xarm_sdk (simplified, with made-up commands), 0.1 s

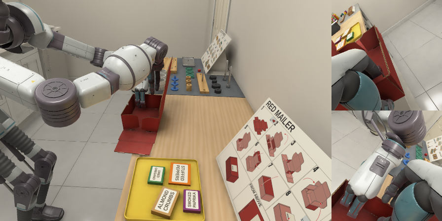R 751 85 994, -1 -1 -100, 5 100 -1, 31, tips 22 32 153, 29 82 155, 6 83 154. L 683 132 884, 1 -1 -100, 2 100 -1, 9, tips 22 -46 151, 30 -74 153, 6 -76 153. Base. Camera 847 -1011 1460, -3 88 -47, 100 4 3
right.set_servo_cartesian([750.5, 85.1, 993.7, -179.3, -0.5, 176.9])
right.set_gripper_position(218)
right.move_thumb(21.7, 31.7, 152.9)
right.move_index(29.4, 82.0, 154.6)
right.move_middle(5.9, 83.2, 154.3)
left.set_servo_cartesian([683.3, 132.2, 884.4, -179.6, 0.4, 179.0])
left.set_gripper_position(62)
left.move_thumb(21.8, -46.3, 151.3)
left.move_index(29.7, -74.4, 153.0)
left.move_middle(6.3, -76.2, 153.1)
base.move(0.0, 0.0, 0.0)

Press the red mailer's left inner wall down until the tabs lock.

right.set_servo_cartesian([751.1, 84.0, 995.0, -179.6, 0.1, 176.9])
right.set_gripper_position(169)
right.move_thumb(21.7, 39.7, 150.9)
right.move_index(29.4, 76.0, 152.6)
right.move_middle(5.9, 80.2, 153.3)
left.set_servo_cartesian([682.9, 130.1, 885.8, -179.6, 0.5, 179.0])
left.set_gripper_position(0)
left.move_thumb(21.1, -54.0, 149.2)
left.move_index(29.8, -67.4, 151.0)
left.move_middle(6.3, -70.2, 152.1)
